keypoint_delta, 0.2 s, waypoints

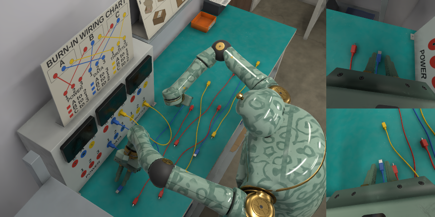R 112 1317 1106, 34 74 57, 86 -1 -51, 25. L -173 1318 660, -37 74 -56, -84 1 55, 25. Base. Camera 1369, 0 78 62, 100 0 0

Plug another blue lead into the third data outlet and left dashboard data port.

R498512503505499498504499496 L500512499501499498501499499 B500500500
